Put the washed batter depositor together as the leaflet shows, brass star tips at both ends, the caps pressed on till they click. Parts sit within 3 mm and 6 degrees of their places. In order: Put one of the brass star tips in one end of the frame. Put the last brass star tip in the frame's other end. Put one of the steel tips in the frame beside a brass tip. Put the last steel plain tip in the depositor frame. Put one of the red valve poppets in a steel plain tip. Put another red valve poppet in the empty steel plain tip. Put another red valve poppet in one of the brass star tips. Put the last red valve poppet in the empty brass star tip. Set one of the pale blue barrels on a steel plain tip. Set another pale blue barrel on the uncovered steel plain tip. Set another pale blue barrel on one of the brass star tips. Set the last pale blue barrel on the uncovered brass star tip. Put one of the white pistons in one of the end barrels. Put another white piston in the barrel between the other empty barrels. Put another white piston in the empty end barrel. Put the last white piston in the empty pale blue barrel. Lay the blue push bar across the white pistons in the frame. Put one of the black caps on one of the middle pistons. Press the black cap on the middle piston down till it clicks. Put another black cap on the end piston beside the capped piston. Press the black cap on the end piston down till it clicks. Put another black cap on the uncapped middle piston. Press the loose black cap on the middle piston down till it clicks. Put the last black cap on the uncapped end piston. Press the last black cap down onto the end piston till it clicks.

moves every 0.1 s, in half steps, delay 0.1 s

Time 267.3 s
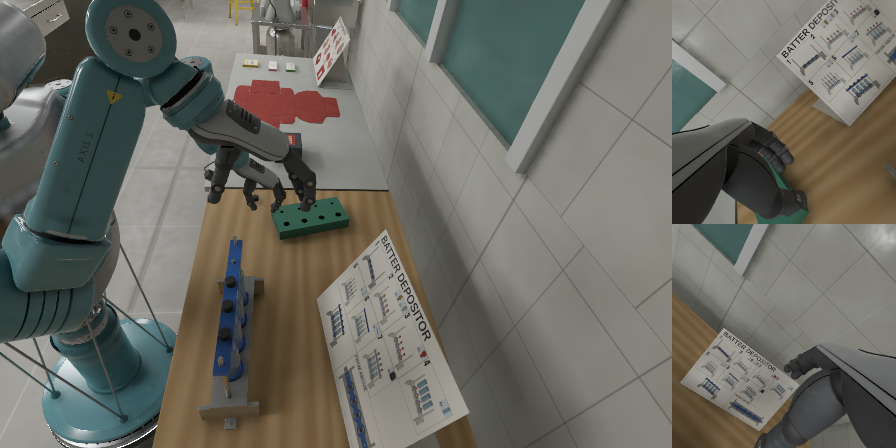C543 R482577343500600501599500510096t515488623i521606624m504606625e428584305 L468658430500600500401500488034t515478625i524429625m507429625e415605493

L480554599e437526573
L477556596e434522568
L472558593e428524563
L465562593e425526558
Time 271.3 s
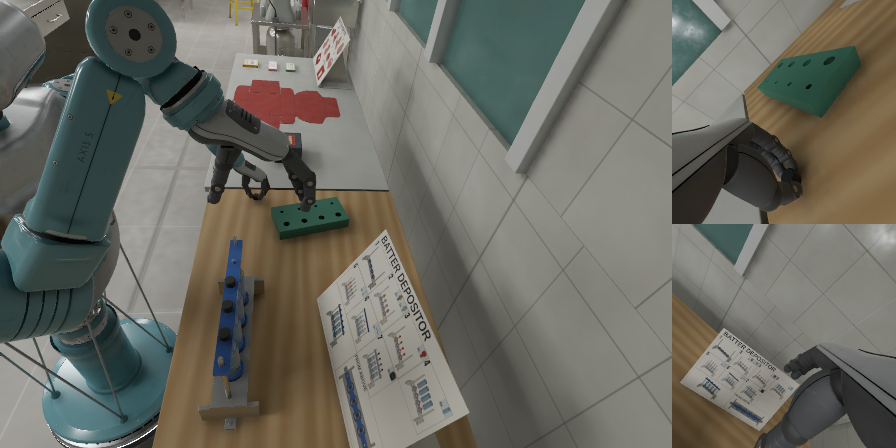C543 R482577343500600500599500510096t515488623i521606624m504606625e428584305 L449707498500600500401500488014t515467624i524440626m506437625e370622526

L500468500
L500480500
hold
hold
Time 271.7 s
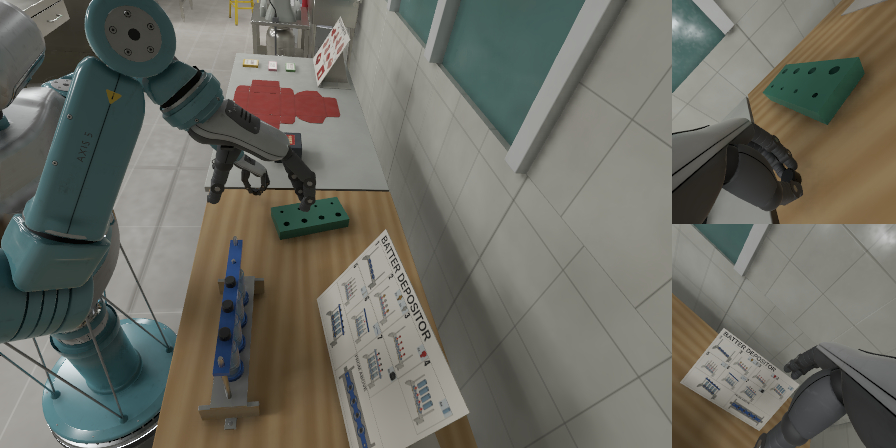C543 R482577343500600500599500510096t515488623i521606624m504606625e428584305 L449702498500600500401500488014t515468625i524440626m506438625e368620526

L500500500
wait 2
L505486482
L510472462
L516456438
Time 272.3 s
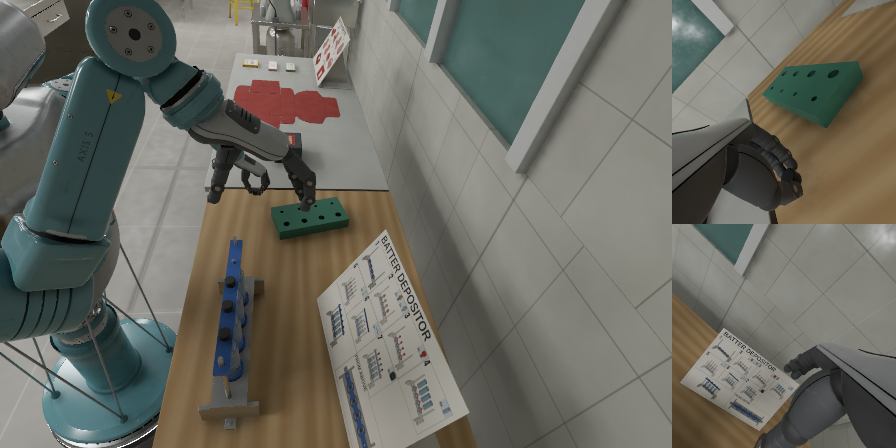C543 R482577343500600500599500510096t515488623i521606624m504606625e428584305 L450700495500600500401500488014t515468625i524440626m506438625e368620526

L520448422
L524444413
L523444409t501489497i499505498e561488479
L524442408t501488496i498506498m500506498e569482473
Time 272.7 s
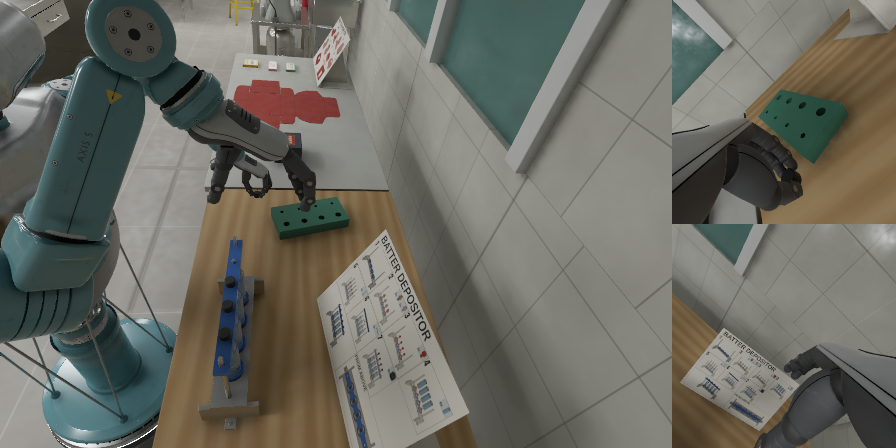C543 R482577343500600500600500510096t515488623i521606624m504606625e428584305 L454689479500600500401500488014t515468625i524440626m506438625e376619524

L523442409t501487496i498507498
L522444407
L522444407t501489497i499506498
L520444407t501487496i499507497m500507497e572478451
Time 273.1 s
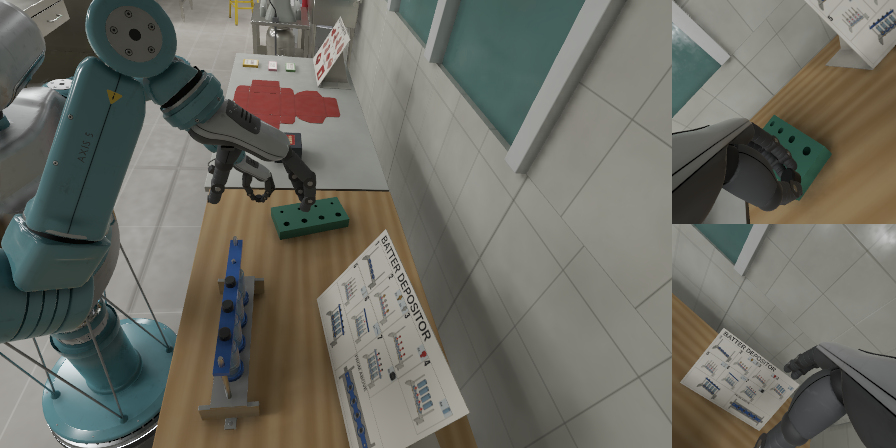C543 R482577343500600500599500510096t515488623i521606624m504606625e428584305 L459677460500600500401500488014t515467624i523440626m506437626e390616517

L518442408499502498500e568472446
L516444406e565472441
L513444405t501489497i499505499m499506498e562472433
L511444404498500501500t501491497i499504499m499505498e559472428
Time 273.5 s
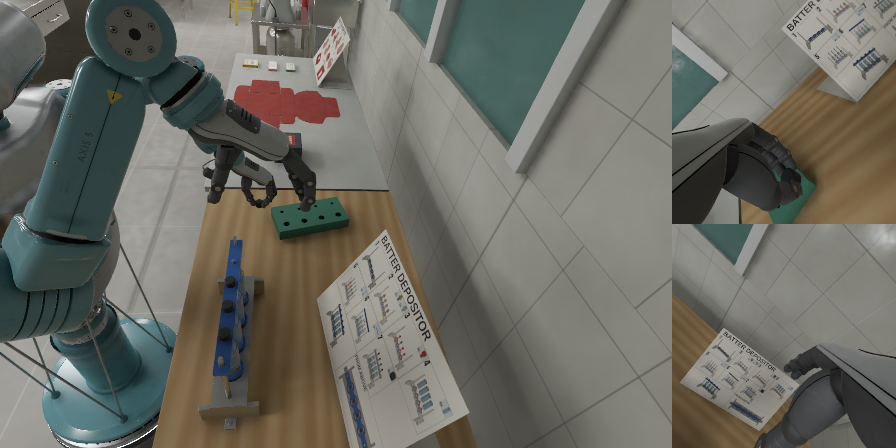C543 R482577343500600500599500510096t515488623i521606624m504606625e428584305 L462665440500600500401500489013t515467624i524440625m507438625e405611506

L509444404t501490497i499505499e553470427
L505446405t501489497i499506498m500506498e549470420
L503446404t501487496i499507498e542468418
L500446402m500506497e536468413
